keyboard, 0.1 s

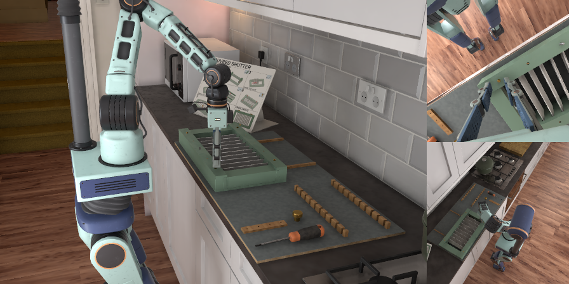R 15 608 1403, 0 100 0, -3 0 100, 33. Base. Camera 712, 0 36 93, 100 -1 0

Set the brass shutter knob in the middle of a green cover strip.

> d7 r5 s7 q5 z11
